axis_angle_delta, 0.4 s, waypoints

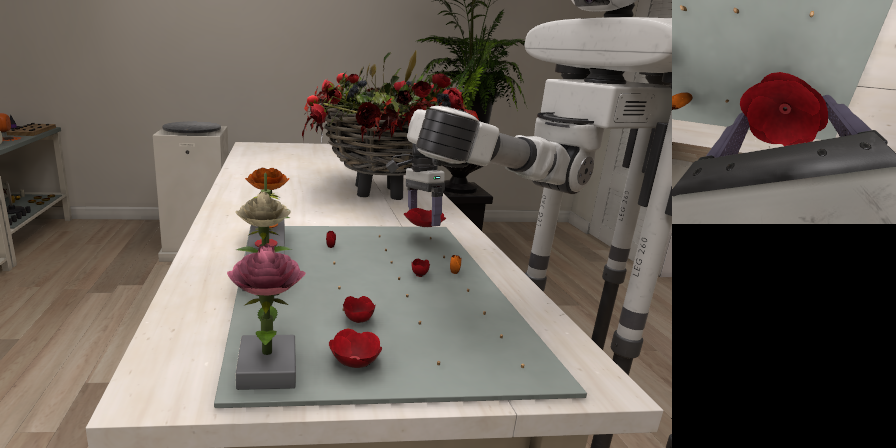R 445 -213 972, -2 14 -99, 8 -99 -14, 101. Base. Camera 1036 895 1381, -29 -90 -33, -96 29 4

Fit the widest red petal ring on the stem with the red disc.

position: 8.3 0.3 5.3; rotation: 0.01 -0.03 -1.00 11.0; gripper: 10.1
